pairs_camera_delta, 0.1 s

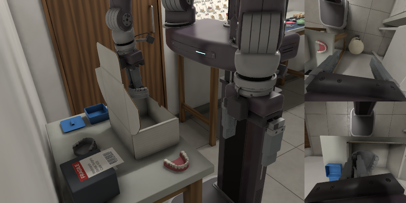R -58 -64 868, 18 82 54, 63 32 -71, 14. L 194 86 506, 9 88 46, 46 37 -81, 94. Base. Camera 1346, -8 -88 -46

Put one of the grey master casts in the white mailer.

R: position x=+25 y=+25 z=-39 rotation rx=-0.5 ry=+0.3 rz=-0.3 grip=-6 | L: position x=+0 y=+0 z=+0 | base forward=+0 left=+0 turn_left=+0.0
